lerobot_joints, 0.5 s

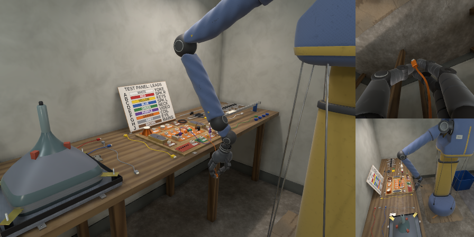R joints 27 62 -121 99 -11 -51 138, 78 -558 561, -7 -32 -94, 90 -43 8, 0, tips 0 -13 176, 15 13 179, -15 6 176. Torso joints 923. Base. Camera 960 195 1232, -59 -75 -29, -78 62 0
{"j1.pos": 26.7, "j2.pos": 61.7, "j3.pos": -121.1, "j4.pos": 99.2, "j5.pos": -11.5, "j6.pos": -51.3, "j7.pos": 138.3, "grip.pos": 0, "thumb_x.pos": 0.0, "thumb_y.pos": -13.2, "thumb_z.pos": 175.6, "index_x.pos": 15.2, "index_y.pos": 13.4, "index_z.pos": 178.7, "middle_x.pos": -15.2, "middle_y.pos": 5.6, "middle_z.pos": 175.9, "t1.pos": 923.4, "forward.pos": 0.0, "left.pos": 0.0, "turn_left.pos": 0.0}

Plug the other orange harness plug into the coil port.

{"j1.pos": 27.8, "j2.pos": 62.7, "j3.pos": -121.9, "j4.pos": 101.8, "j5.pos": -11.8, "j6.pos": -52.8, "j7.pos": 138.4, "grip.pos": 0, "thumb_x.pos": 0.0, "thumb_y.pos": 7.8, "thumb_z.pos": 164.9, "index_x.pos": 15.2, "index_y.pos": -10.0, "index_z.pos": 167.7, "middle_x.pos": -15.2, "middle_y.pos": -7.7, "middle_z.pos": 169.5, "t1.pos": 922.7, "forward.pos": 0.0, "left.pos": 0.1, "turn_left.pos": 0.0}
